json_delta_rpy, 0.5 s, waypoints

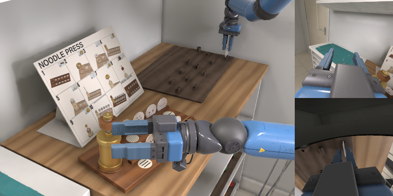R 267 -757 68, 0 0 -100, -96 29 0, 18. L 532 336 270, 97 25 0, 25 -97 -1, 63. Base. Camera 384 842 670, 15 -85 -50, -98 -18 1

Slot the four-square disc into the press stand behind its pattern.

{"right": {"position": {"x": -0.4, "y": 0.5, "z": -1.0}, "grip": 0.00}, "left": {"position": {"x": -0.9, "y": 0.6, "z": 0.7}, "rotation": {"roll": 0.0, "pitch": 0.0, "yaw": -0.1}}}
